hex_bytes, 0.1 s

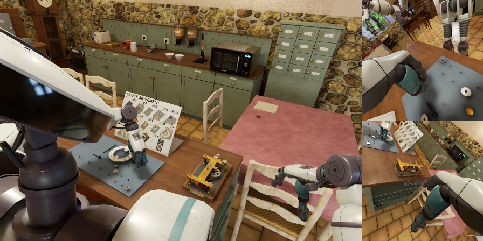R 384 587 511, 0 100 -1, -21 1 98, 119, tips 21 -14 152, 30 130 154, 6 130 155. L -193 760 866, 1 100 -2, -63 2 77, 13, tips 22 -40 153, 34 -74 154, 9 -72 154. Base. Camera 837, 2 50 86, 100 -3 0

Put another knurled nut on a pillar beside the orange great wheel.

8008008008008008000008008008008008008008008008007A87177538037F86C5FEE800800800800800800800800800800800800
